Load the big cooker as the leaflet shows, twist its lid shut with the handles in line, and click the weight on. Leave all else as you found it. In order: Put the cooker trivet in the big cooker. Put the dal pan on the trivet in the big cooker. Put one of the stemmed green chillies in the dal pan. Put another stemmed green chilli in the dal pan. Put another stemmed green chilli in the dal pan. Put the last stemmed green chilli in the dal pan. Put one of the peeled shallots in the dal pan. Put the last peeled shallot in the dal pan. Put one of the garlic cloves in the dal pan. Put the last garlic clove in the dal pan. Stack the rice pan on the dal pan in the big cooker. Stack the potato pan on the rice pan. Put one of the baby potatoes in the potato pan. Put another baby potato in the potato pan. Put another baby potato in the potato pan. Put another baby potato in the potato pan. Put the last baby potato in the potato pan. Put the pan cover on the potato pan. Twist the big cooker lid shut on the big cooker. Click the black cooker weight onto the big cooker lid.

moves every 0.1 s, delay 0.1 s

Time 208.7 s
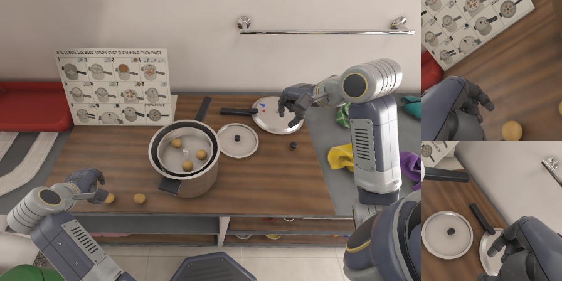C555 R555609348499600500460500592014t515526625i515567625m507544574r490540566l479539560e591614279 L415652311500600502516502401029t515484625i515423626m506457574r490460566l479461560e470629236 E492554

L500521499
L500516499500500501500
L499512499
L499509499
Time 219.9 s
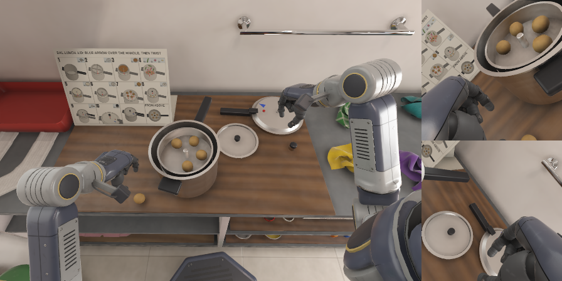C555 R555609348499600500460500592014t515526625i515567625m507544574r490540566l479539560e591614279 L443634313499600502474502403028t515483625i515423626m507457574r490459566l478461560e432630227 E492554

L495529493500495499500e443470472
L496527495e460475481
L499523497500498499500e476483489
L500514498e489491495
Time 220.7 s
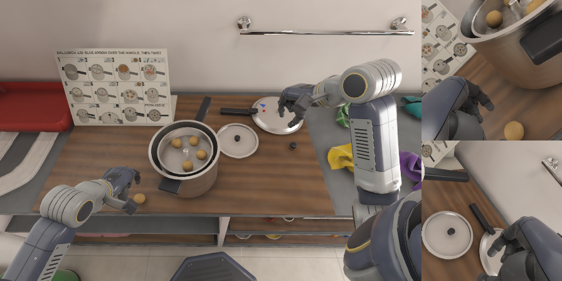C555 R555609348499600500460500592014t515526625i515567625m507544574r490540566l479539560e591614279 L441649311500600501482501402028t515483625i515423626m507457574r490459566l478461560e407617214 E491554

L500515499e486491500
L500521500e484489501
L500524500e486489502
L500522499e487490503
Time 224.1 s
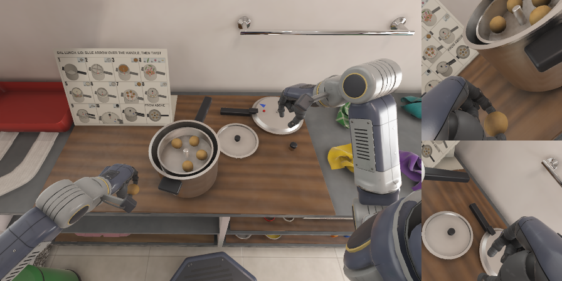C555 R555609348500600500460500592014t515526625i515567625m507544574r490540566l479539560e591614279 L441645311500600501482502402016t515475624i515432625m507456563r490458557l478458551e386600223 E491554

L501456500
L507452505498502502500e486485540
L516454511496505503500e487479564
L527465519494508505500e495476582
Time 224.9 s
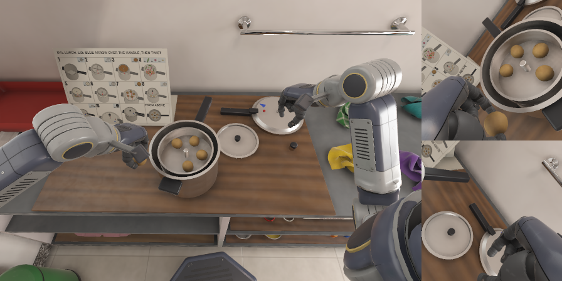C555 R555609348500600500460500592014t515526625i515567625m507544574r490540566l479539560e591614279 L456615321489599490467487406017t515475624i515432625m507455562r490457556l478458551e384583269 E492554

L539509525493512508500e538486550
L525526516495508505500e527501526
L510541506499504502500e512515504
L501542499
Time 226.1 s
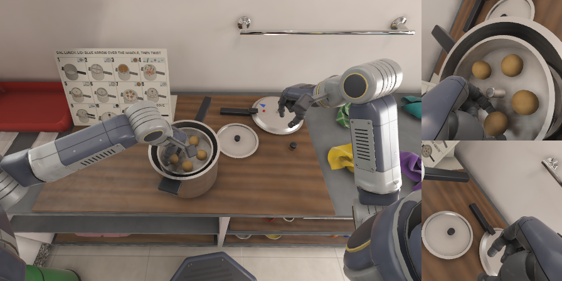C555 R555609348499600500460500592014t515526625i515567625m507544574r490540566l479539560e591614279 L471637332475595483454472415019t515477624i515430625m507455562r490457556l478458551e400586287 E491554

Lm500500501r500500501l500500501
Lm500501505r500501502l500500503
Li500499500m500502507r500502506l500501503
Lm500502507r500500504l501502505
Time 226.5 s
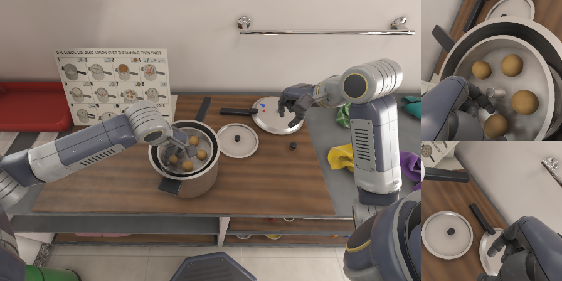C555 R555609348499600500460500592014t515526625i515567625m507544574r490540566l479539560e591614279 L471637332475595483454472415023t515479624i515428625m507455564r490458557l478458552e400586287 E491554

Lm499500506r500501503l500501503
Lm499500505r500500502l500500503
Lr500500502l500500502
R499500499t500498500i500502500 Lm500500502r500500502
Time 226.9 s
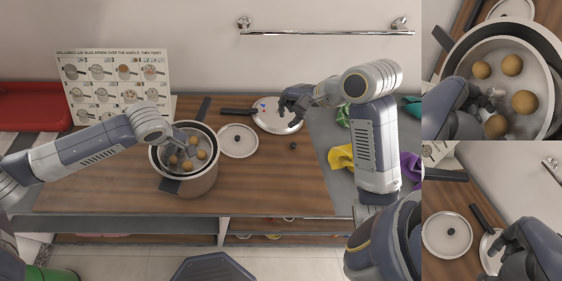C555 R555609348499600500460500592014t515526625i515567625m507544574r490540566l479539560e591614279 L471637332475595483454472415023t515479624i515427625m506457572r490459562l478460556e400586287 E491554

R495507503t500495500i500506500 L499490499r500500502
R489516508500501500500i500505500 L499479499r500500502l500500501
R482524514 L494468498501499500500r500500502e494484503
R478530518501502499500 L486462497501498499500e488481498
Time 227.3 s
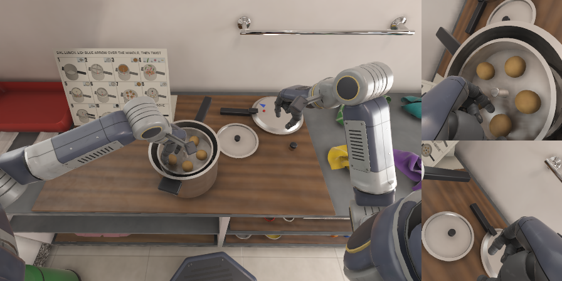C555 R553612350499600500461500592020t515522625i515572625m507544574r490540566l479539560e589616278 L471632332475595483454473415023t515479624i515426625m506457574r490459564l478460558e399584288 E491554

R475534520501502499500 L469468496502495497500r500501501e476489481
R474536520501502500500 L453479494503492495500l501501501e467500462
R473536520 L445486493504491494500e465505450
R473536521501502500500 L444489492505491495500e470506446
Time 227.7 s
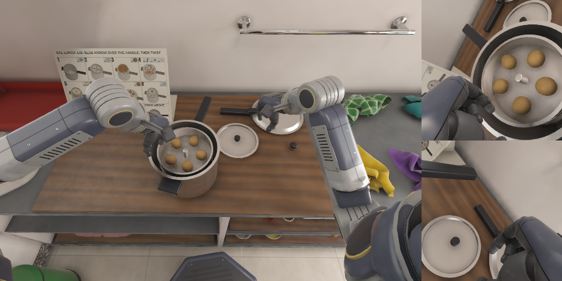C555 R542627358500600500463500593022t515521625i515572625m507544574r490540566l479539560e583619278 L458619331480597484460477411023t515479624i515426625m506457574r490460566l478460559e389579280 E491554

R475536520 L444489493505491495500e476507445
R478534519500502500500 L445489494505491495500e483508446
R481528516 L445489494505491496500e488507448
R485521513501501500500 L445490493505491496500e494508452
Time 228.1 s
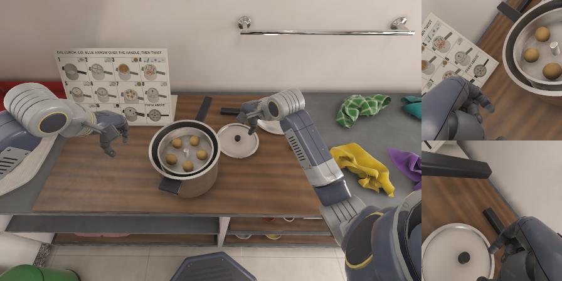C555 R532643368500600499466501594022t515521625i515572625m507544574r490540566l479539560e578621281 L435615329490599490471487405023t515479624i515426625m506457574r490460566l479461560e379583256 E492554

R491513508 L446490493505491496500e497507456
L448490493505492496500e500505463
L456491494504493497500e502504472
L466493495503494498500e502504480
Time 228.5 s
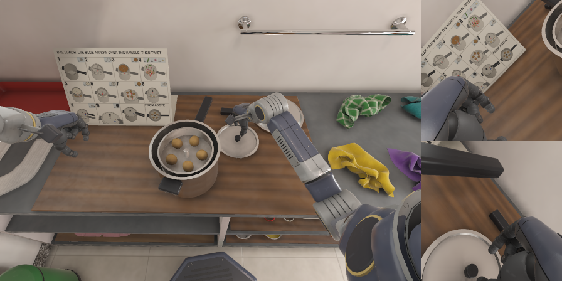C555 R527649372500600500466500594022t515521625i515572625m507544574r490540566l479539560e576620284 L411610327498600497483497402023t515479624i515426625m506457574r490460566l479461560e378586236 E492554

L480496497502497499500
L493498499
hold
hold
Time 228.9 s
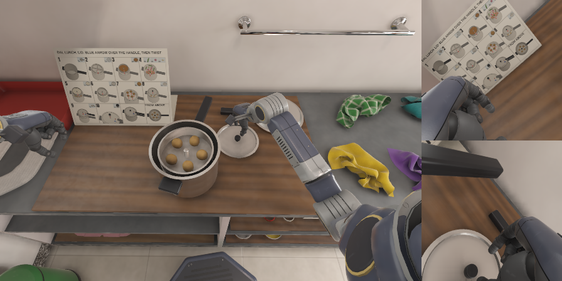C555 R528649372500600500466500594022t515521625i515572625m507544574r490540566l479539560e576620284 L401609326500600500488500401023t515479624i515426625m506457574r490460566l479461560e378587230 E491554

hold
hold
hold
R502499499 L502499499
hold
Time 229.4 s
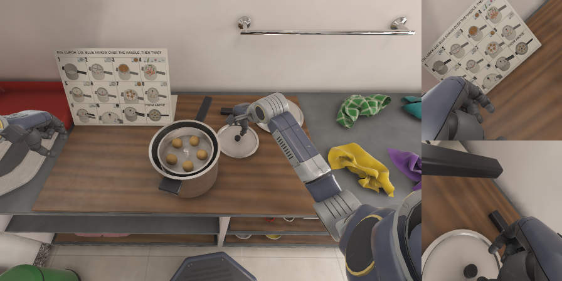C555 R528649372500600500466500594022t515521625i515572625m507544574r490540566l479539560e576620283 L402609326500600500488500401023t515479624i515426625m506457574r490460566l479461560e378587230 E491554

L502499499
hold
hold
R501507499
R500516499
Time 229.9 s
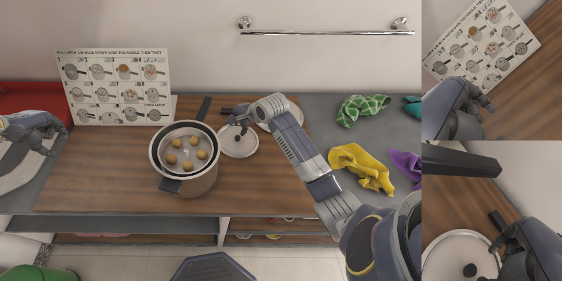C555 R528649372500600500467500594022t515521625i515572625m507544574r490540566l479539560e576620283 L402609326500600500488500401023t515479624i515426625m506457574r490460566l479461560e378587231 E491554

R500522499
R500524500
R501521499
R501517499
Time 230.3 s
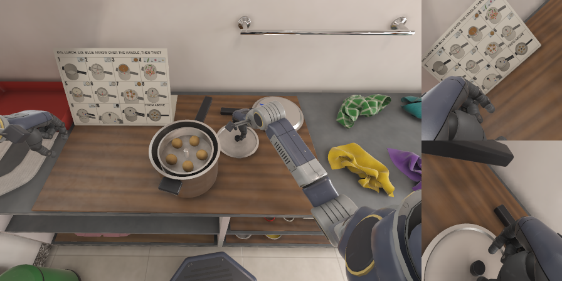C555 R528657372500600500467500594022t515521625i515572625m507544574r490540566l479539560e574622281 L402609326500600500488500401023t515479624i515426625m506457574r490460566l479461560e378587231 E491554

R501512499
R500509499
R500504499
R501501499
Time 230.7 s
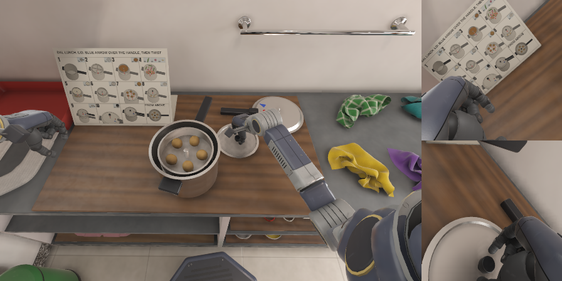C555 R528663372500600500467500594022t515521625i515572625m507544574r490540566l479539560e573623279 L402609326500600500488500401023t515479624i515426625m506457574r490460566l479461560e378587231 E491554

hold
Rt501507500i500496500
Rt501508500i500495500
Ri500495500
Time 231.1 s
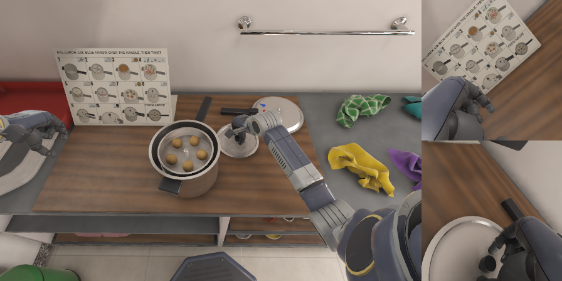C555 R528664372500600500467500594016t515526625i515570626m507544574r490540566l479539560e573624279 L402609326500600500488500401023t515479624i515426625m506457574r490460566l479461560e378587231 E491554

Rt500506500i500495500
Rt500506500i500495500
Rt499501499i500495500
Rt500505498i500496499
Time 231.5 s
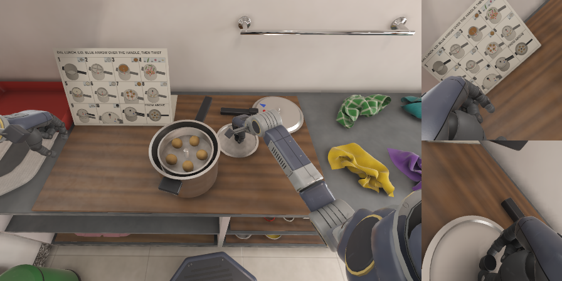C555 R528664372500600500467500594010t515530625i515566626m507544574r490540566l479539560e573624279 L402609326500600500488500401023t515479624i515426625m506457574r490460566l479461560e378587231 E491554

Rt501512496i502488496m500500498r500500498l500501498
Rt502521493i503482493m500500497r500500497l500500497
Rt502523492i503479492l501500497
R500498499i503480493m500500497r500500497l501500497
R500491499m500500497r500500497
R501482499m500500497l500500498e505495506
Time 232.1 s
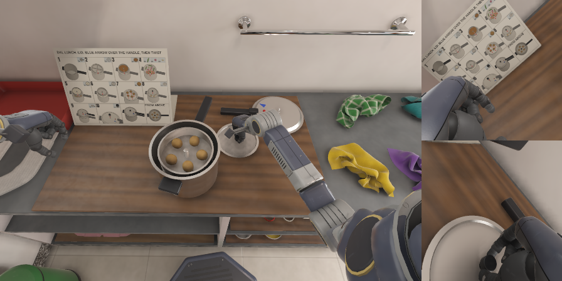C555 R528664372500600500467500594008t515531624i515564625m507544571r490540563l479539556e573624279 L402609326500600500488500401023t515479624i515426625m506457574r490460566l479461560e378587231 E491554

R501472500m500500497r500500497l500500498e507493509
R501466499e506493511
R500467499m500500497r500501497l500501498e505493512
R500473499e504493511
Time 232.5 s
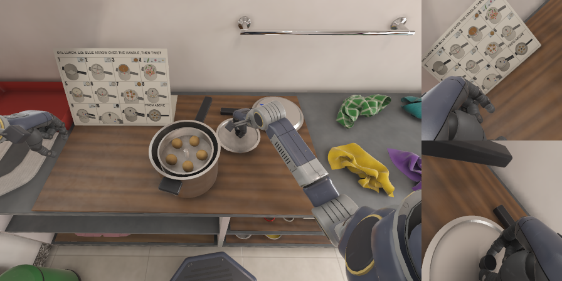C555 R528653372500600500467500594008t515532624i516564625m507544567r490540560l479539554e575621282 L402609326500600500488500401023t515479624i515426625m506457574r490460566l479461560e378587230 E491554

R501484499m500500497r500501498l500501498e503495507
hold
Rm500501498r499501498l500501499
hold
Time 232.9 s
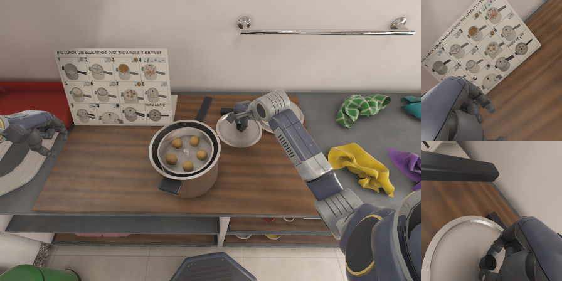C555 R528646371500600500466500594008t515532624i516564625m507544564r490541557l479541552e577620284 L402609326500600500488500401023t515479624i515426625m506457574r490460566l479461560e378587230 E492554

hold
Rt503521493r500502499
R501494499
R501485499
R500476500
R500469499
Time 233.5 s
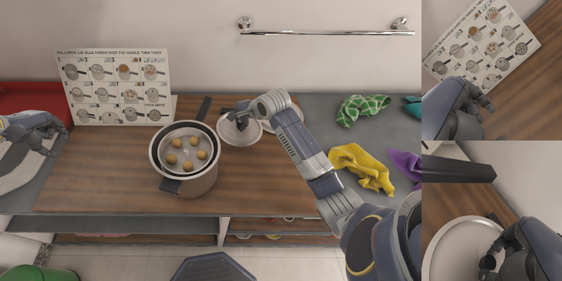C555 R528644372500600500467500594008t516532624i516564625m507545563r490543556l478541551e577619285 L402609326500600500488500401023t515479624i515426625m506457574r490460566l479461560e378587230 E491554

R499462498
R496455496500499500500
R488458490500496500500e504483521
R475467480500492500500e500487517
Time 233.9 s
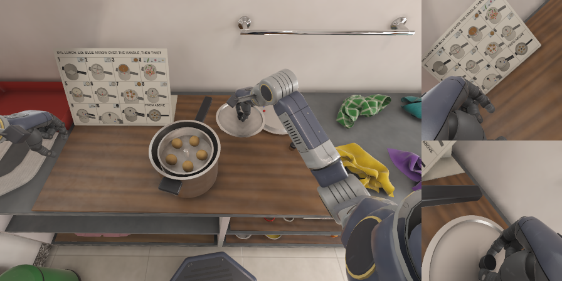C555 R527628371500600500466500594008t516532624i516564625m507545563r490543556l478541551e578614292 L402609326500600500488500401023t515479624i515426625m506457574r490460566l479461560e378587230 E491554

R466479473500489500500e494494512
R460490469500487500500e490499507
R459497468500486500500e488501505
R459498468499486500500e487501506
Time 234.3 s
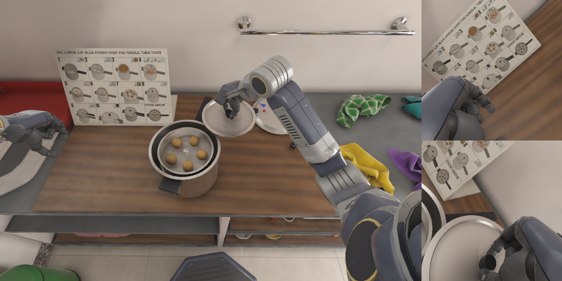C555 R513618361500600501452500588008t516532624i516564625m507545563r490543556l478541551e576611297 L402609326500600500488500401023t515479624i515426625m506457574r490460566l479461560e378587230 E491554

R460498468499486501500e486500507
R460498469500487501500e486499508
R464498471500488500500
R469498475500489500500
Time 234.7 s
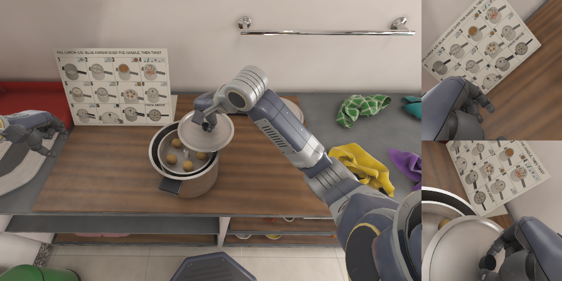C555 R495618347500600500435500576008t516532624i516564625m507545563r490543556l478541551e571611300 L402609326500600500488500401023t515479624i515426625m506457574r490460566l479461560e378587230 E492554

R475498480500491501500
R480499483500493501500
R487499488500496500500
hold
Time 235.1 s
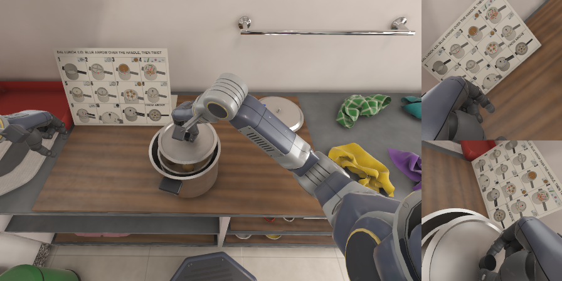C555 R483617338500600500425500566008t516532624i516564625m507545563r490543556l478541551e565610303 L402609326500600500488500401023t515479624i515426625m506457574r490460566l479461560e378587231 E492554

hold
R502499500500500501500
hold
R501498499
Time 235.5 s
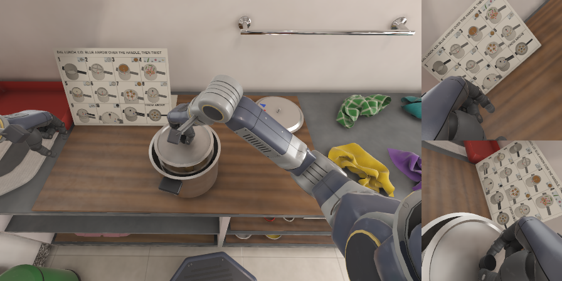C555 R482618337500600500424500565008t516532624i516564625m507545563r490543556l478541551e564610303 L402609326500600500488500401023t515479624i515426625m506457574r490460566l479461560e378587231 E492554

R501502498
R501509498
R501514498
R502515499
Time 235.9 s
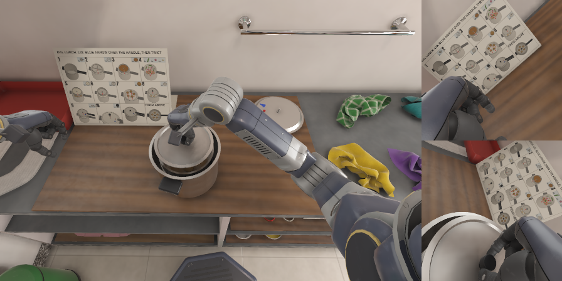C555 R482619337500600500424500565008t516532624i516564625m507545563r490543556l478541551e564611302 L402609326500600500488500401023t515479624i515426625m506457574r490460566l479461560e378587231 E491554

R502513499
R501509499
R501507499
R501506499
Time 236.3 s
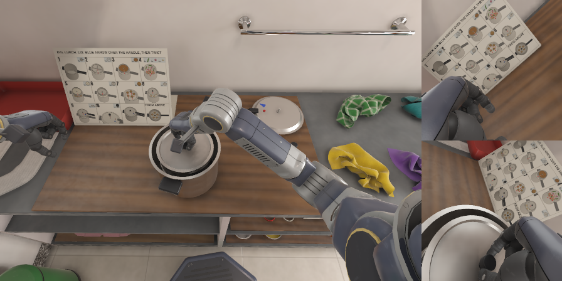C555 R482625337500600500424500565008t516532624i516564625m507545563r490543556l478541551e565614298 L402609326500600500488500401023t515479624i515426625m506457574r490460566l479461560e378587231 E491554

R501505499t500511497i501489497
Rt501500500i500499500
R502500499t500498500i500501500
Rt500497500i500503500
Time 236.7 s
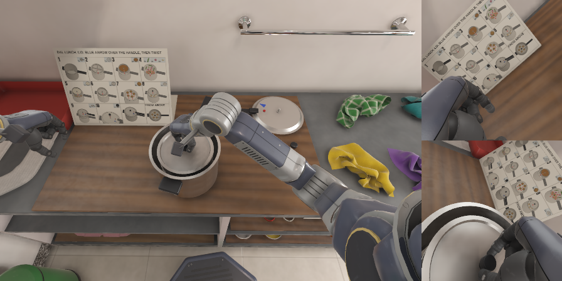C555 R482628337500600500424500565009t516531624i515565625m507545563r490543556l478541551e565615297 L402609326500600500488500401023t515479624i515426625m506457574r490460566l479461560e378587231 E491554

R501500499t500497500i500503500
Rt500494500i500505500m500499503r500499502l500499502e502497503
Ri500503500m500499507r500496503l501497503
Rt499496500m500498507r500499505l500498505
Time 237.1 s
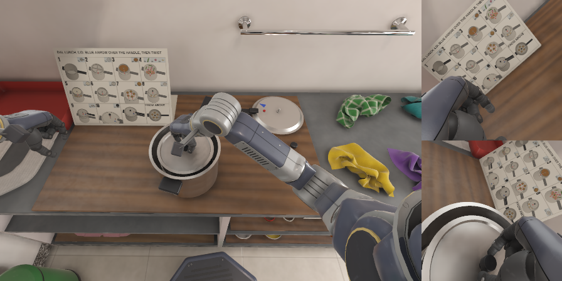C555 R482628337500600500424500565015t516527624i515569626m507545563r490543556l478541551e566615297 L402609326500600500488500401023t515479624i515426625m506457574r490460566l479461560e378587231 E491554

Rm499499507r500499503
Rm499500505r500501505l500500502
Rm500500502r500499505l501500502
Rm500501502r500499505
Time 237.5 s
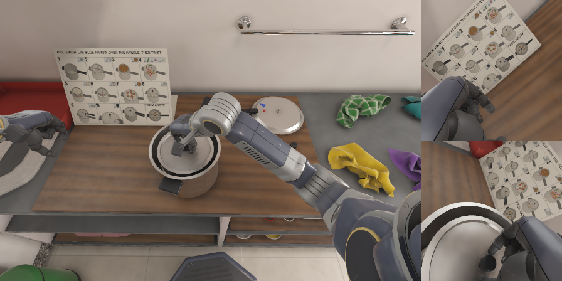C555 R482628337500600500424500565019t515523624i515571626m506543572r490541561l478539556e566615297 L402609326500600500488500401023t515479624i515426625m506457574r490460566l479461560e378587231 E491554

Rr500500502l501500502
Rr500500501l500500502
hold
R501494499
